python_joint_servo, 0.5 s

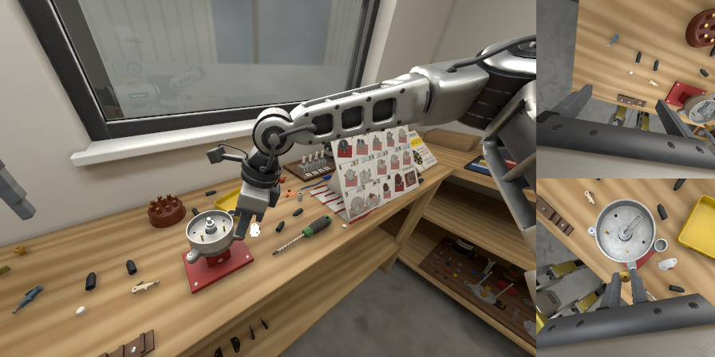R joints 122 35 -114 114 -67 58 0, 401 -59 135, 9 29 -95, 94 -34 -1, 17. L joints 138 58 -117 101 -64 100 59, 400 300 243, 0 -1 -100, 33 -94 1, 110. Torso joints 376. Base. Head -18 31. Camera 126 -28 413, 82 -26 -51, -31 -95 0
right.servo_j([2.129, 0.612, -1.998, 1.989, -1.176, 1.015, 0.003])
right.gripper.move(0.017)
left.servo_j([2.410, 1.020, -2.040, 1.769, -1.110, 1.749, 1.026])
left.gripper.move(0.110)
torso.move(0.376)
base.move(0.000, 0.000, 0.000)
head.move(-0.311, 0.540)

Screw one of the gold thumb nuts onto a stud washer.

right.servo_j([2.112, 0.595, -1.995, 1.937, -1.178, 1.022, -0.020])
right.gripper.move(0.000)
